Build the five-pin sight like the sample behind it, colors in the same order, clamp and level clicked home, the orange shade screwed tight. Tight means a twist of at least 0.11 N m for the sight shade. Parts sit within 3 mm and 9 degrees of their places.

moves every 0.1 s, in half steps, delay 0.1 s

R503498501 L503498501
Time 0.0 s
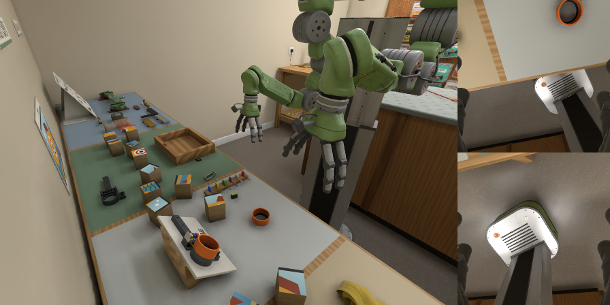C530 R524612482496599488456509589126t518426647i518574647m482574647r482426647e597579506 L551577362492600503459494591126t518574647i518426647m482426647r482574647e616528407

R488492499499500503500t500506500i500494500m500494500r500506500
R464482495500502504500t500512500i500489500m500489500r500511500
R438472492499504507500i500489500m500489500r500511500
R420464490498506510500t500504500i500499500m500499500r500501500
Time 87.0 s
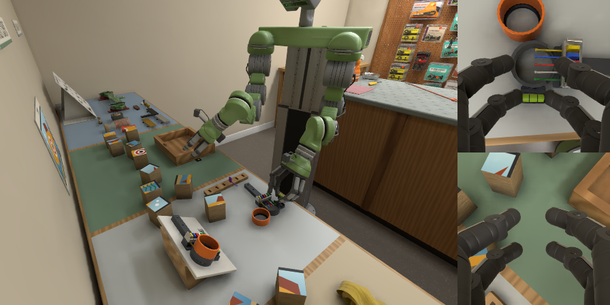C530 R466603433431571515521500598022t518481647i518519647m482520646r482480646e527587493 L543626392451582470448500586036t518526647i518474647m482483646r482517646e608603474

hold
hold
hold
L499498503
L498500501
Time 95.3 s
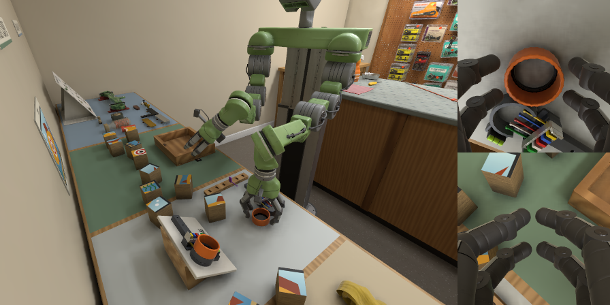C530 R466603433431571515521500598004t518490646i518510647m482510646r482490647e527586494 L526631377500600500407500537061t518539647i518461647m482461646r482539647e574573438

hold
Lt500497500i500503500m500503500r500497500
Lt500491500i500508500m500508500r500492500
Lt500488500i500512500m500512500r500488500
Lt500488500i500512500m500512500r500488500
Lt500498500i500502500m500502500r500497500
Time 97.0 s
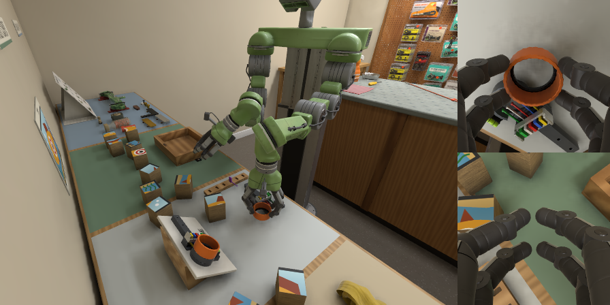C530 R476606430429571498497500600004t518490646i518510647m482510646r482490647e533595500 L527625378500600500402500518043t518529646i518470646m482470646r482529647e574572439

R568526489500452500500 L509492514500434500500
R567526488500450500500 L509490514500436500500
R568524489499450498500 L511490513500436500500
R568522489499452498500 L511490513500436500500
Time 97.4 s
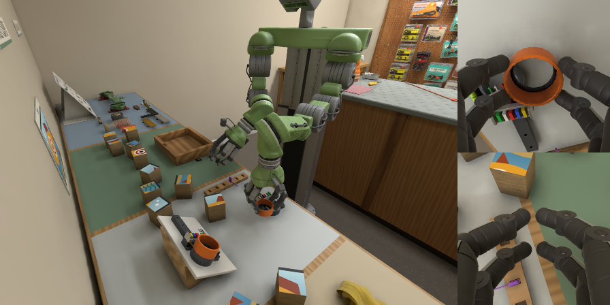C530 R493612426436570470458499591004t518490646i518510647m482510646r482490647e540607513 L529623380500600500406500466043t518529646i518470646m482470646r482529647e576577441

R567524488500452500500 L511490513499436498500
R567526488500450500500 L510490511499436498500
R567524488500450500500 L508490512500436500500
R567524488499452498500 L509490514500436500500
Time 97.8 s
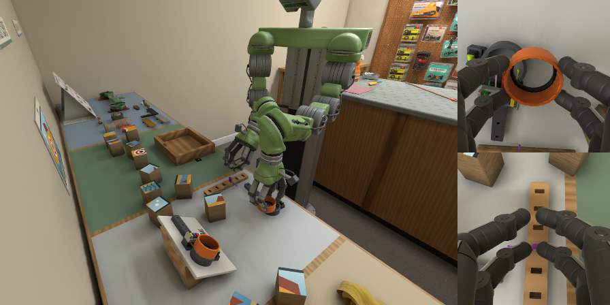C530 R506617423448571452432499573004t518490646i518510647m482510646r482490647e542612519 L531622382500600499427500431043t518529646i518470646m482470646r482529647e577579441

R566524486499452498500 L511490513500436500500
R565524487499452498500 L511490513502436499500
R553518490500460500500e499508512 L510490511502436499500e504490505
R537514493500470500500e500514509 L511490513500436500500e508480507
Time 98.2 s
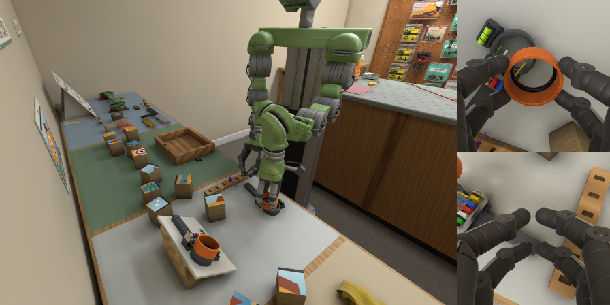C530 R520622419467571437411500546004t518490646i518510647m482510646r482490647e543617525 L533620384500600500466500406043t518529646i518470646m482470646r482529647e578581442

R521506497499484498500e499510503 L511490513500436500500e509484509
R507502501499494498500e498506501 L509490514500436500500e506488508
Re499502498 L508490512500436500500e505488506
L509490514500436500500e504492505
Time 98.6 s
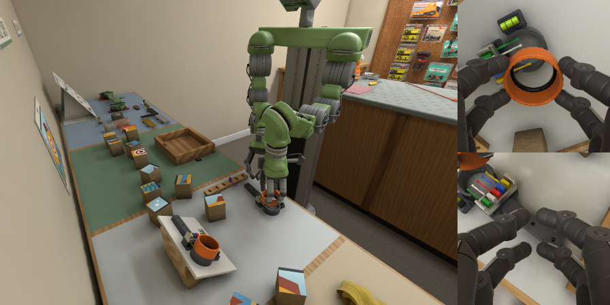C530 R526624418477571433406500533004t518490646i518510647m482510646r482490647e543618526 L535619386500600500512500401043t518529646i518470646m482470646r482529647e580578445

Re499500498 L511490513502436499500e508488507
Re499502498 L510488511500438500500e505486506
L509494509500448500500e504492505
Re499500498 L506494508500462500500e502492504
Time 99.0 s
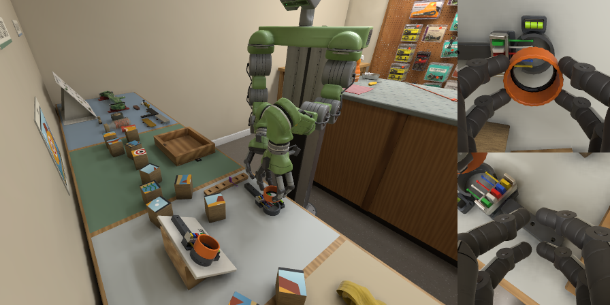C530 R526624418477571433406500533004t518490646i518510647m482510646r482490647e543619526 L537617388500600500555500417043t518529646i518470646m482470646r482529647e582576447

L503496507500480500500
hold
hold
hold
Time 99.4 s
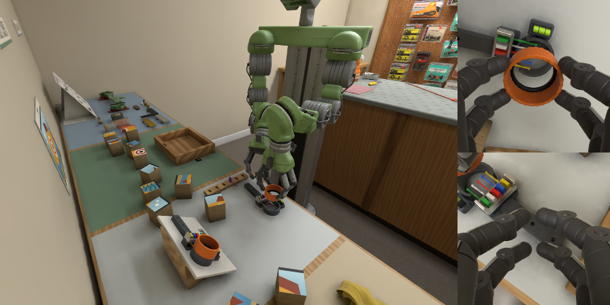C530 R526624418477571433406500533004t518490646i518510647m482510646r482490647e543619526 L537616388500600500569500428043t518529646i518470646m482470646r482529647e582575448

hold
R499506503 L501508502
R501514502 L501522502
R501522502 L501534502
R501522502 L500536500
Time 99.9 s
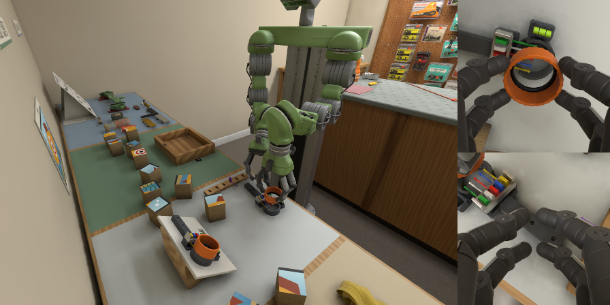C530 R526627418477571433406500533004t518490646i518510647m482510646r482490647e543619527 L537620388500600500569500427043t518529646i518470646m482470646r482529647e582578448

R500520504 L501530502
R500518504 L499520503
R501514502 L500512504
R501510502 L500508504
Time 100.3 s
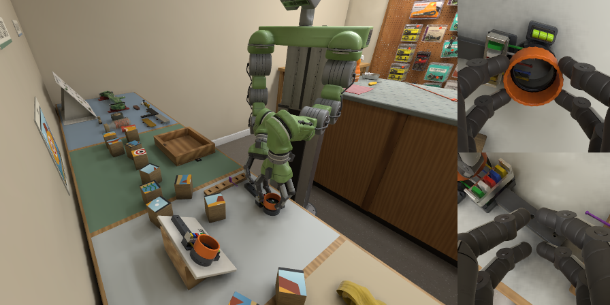C530 R526631418477571434406500533004t518490646i518510647m482510646r482490647e543621529 L537626388500600500569500427043t518529646i518470646m482470646r482529647e583582448

hold
hold
L501498502
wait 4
L500498500
hold
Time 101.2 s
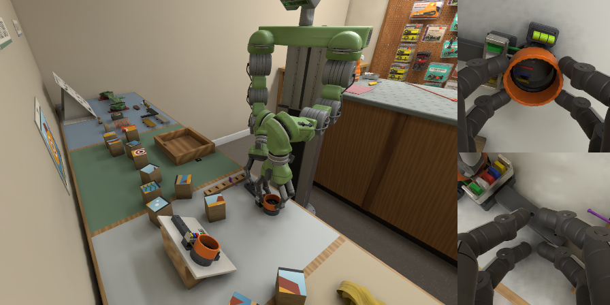C530 R526632418477571433406500533004t518490646i518510647m482510646r482490647e543621529 L537626388500600500569500427043t518529646i518470646m482470646r482529647e583582448

hold
hold
L500498504500540500500
L500498504500582500500
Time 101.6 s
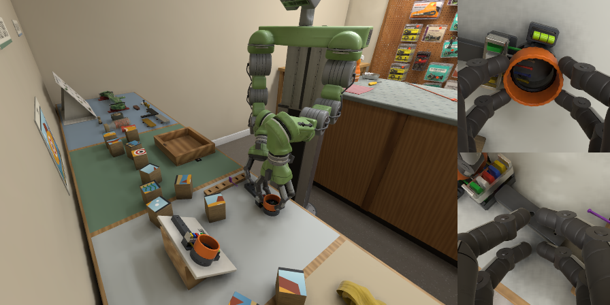C530 R526632418477571433406500533004t518490646i518510647m482510646r482490647e543621529 L537626388500600500567500426043t518529646i518470646m482470646r482529647e583582448

L501498502500602500500
L501498502500602500500
L501498502499604498500
L500498504498604501500
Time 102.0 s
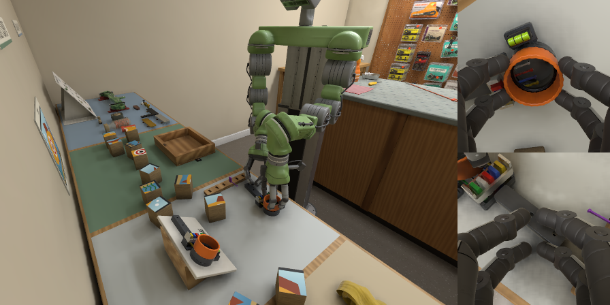C530 R526632418477571433406500533004t518490646i518510647m482510646r482490647e543621529 L537626388500600501502501400043t518529646i518470646m482470646r482529647e583579448

L502498504498604501500
L502500504500604500500
L501500502500604500500e499496498
L499498503500602500500
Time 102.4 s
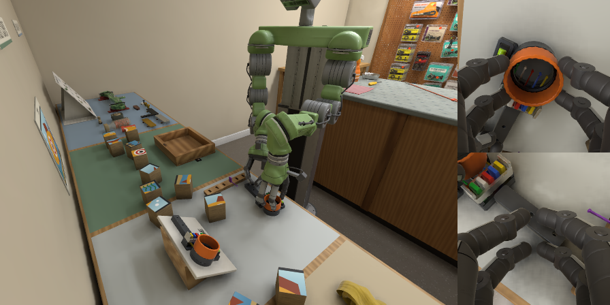C530 R526632418477571433406500533004t518490646i518510647m482510646r482490647e543621529 L537626388500600500433500426043t518529646i518470646m482470646r482529647e583575449

Re498500496 L501498502500602500500e499506498
L501498502500604500500
L502500504500604500500e499504498
Re500496500 L502500504498604501500e499506498
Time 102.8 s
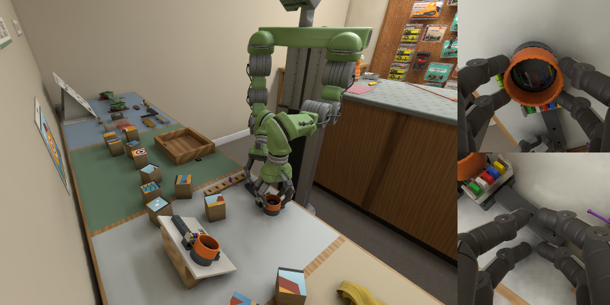C530 R526631418477571433406500533004t518490646i518510647m482510646r482490647e543621529 L537626388500600500400500491043t518529646i518471646m482470646r482529647e583575449

L502498504498604501500
L502498504500604500500e500498500
L501500502500604500500
L499500503500596500500e499494498
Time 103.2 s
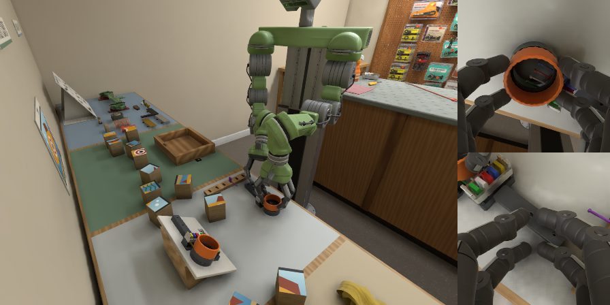C530 R526632418477571433406500533004t518490646i518510647m482510646r482490647e543621529 L537627388500600500421500561043t518529646i518471646m482470646r482529647e584575449

L499498503500562500500
L499498503500524500500
hold
L502498504500500500500
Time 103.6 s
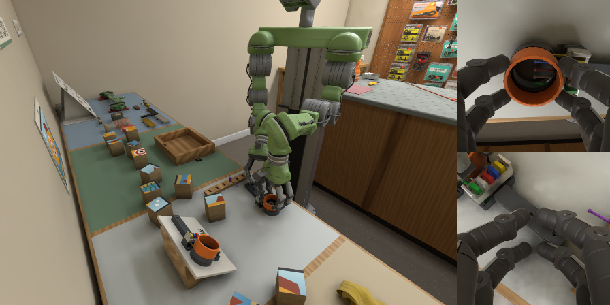C530 R526632418477571433406500533004t518490646i518510647m482510646r482490647e543621529 L537627388500600500448500585043t518529646i518471646m482470646r482529647e584574449

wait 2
Lt500496499i501505499m501506499r501495499
Lt500499500i500502500m500502500r500498500
Lt500501500i500499500m500499500r500501500
Lt500501500i500499500m500499500r500501500
L499500503t500502500i500498500m500498500r500502500
Lt500503500i500498500m500497500r500503500
Lt500506500i500494500m500494500r500506500
L501498502i500495500
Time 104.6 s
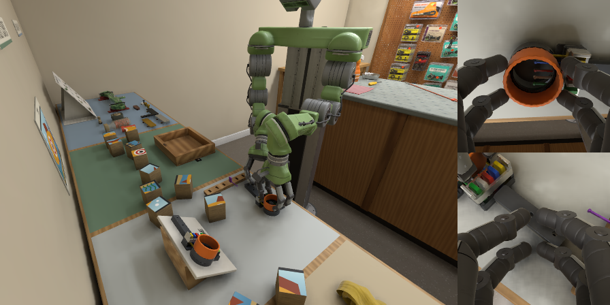C530 R526632418477571433406500533004t518490646i518510647m482510646r482490647e543621529 L537627388500600500448500585049t518533647i518468646m482467646r482532647e583574449

Lm500497500
hold
L502496504500494500500
L502492504500454500500
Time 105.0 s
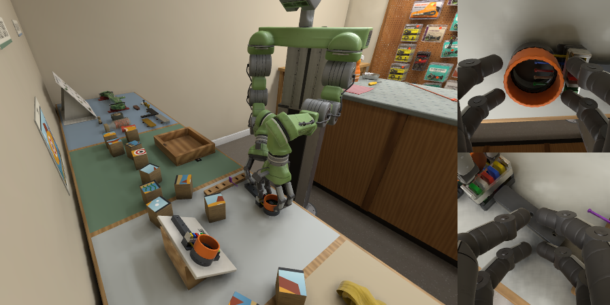C530 R526632418477571433406500533004t518490646i518510647m482510646r482490647e543621529 L537627388500600500448500585057t518537647i518464646m482463646r482537647e584574449

L501486502500412500500
L499488503500388500500
L499490503500384500500
L500494504500384500500
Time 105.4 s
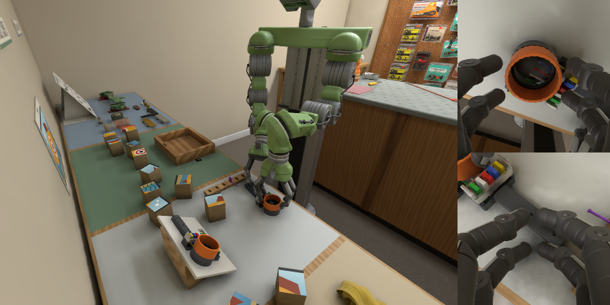C530 R526632418477571433406500533004t518490646i518510647m482510646r482490647e543621529 L537625388500600500408500539057t518537647i518464646m482463646r482537647e583576449

L501496502499384498500
L501498502499386498500
L499498503500386500500
L500498504500384500500
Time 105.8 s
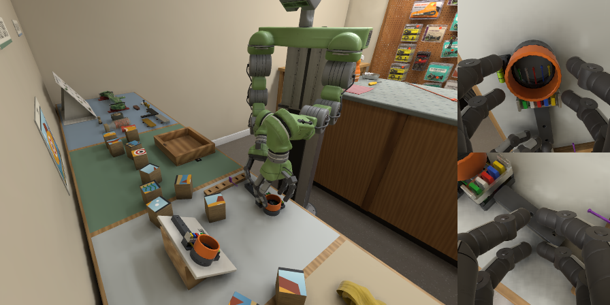C530 R526632418477571433406500533004t518490646i518510647m482510646r482490647e543621529 L537624388500600500409500458057t518537647i518464646m482463646r482537647e582580448

L502498504500384500500
L501498502500384500500
L501500502500384500500e497504495
L501498502500384500500e498496496
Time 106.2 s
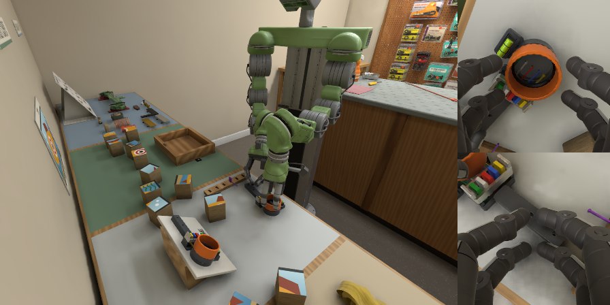C530 R526632418477571433406500533004t518490646i518510647m482510646r482490647e543621529 L537624388500600500471500404057t518537647i518464646m482463646r482537647e582585447

L502498504500386500500e499498498
L502500504500384500500e498502496
L499498503500384500500e496498497
L499498503500384500500e496498497
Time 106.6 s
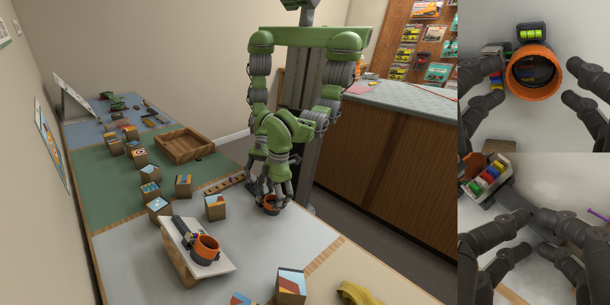C530 R526632418477571433406500533004t518490646i518510647m482510646r482490647e543621529 L537625388500600500551500414057t518537647i518464646m482463646r482537647e582585447

L500498504500384500500e496500497
L502498504500384500500e498500496
L501496502500384500500e498498496
L501498502500384500500e498498496
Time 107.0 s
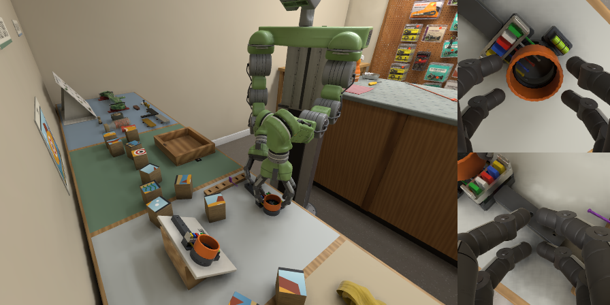C530 R526632418477571433406500533004t518490646i518510647m482510646r482490647e543621529 L537624388500600500598500480057t518537647i518464646m482463646r482537647e582585447

L502498504500384500500e498500496
L502498504500384500500e498502496
L501498502500384500500e498500496
L501500502500384500500e498500496
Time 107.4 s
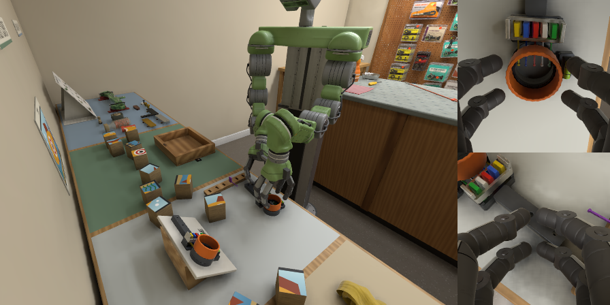C530 R526632418477571433406500533004t518490646i518510647m482510646r482490647e543621529 L537624388500600500581500559057t518537647i518464646m482463646r482537647e582585447

L502504504500384500500
L502510504500384500500e497516499
L499510503500392500500
L499506503500430500500
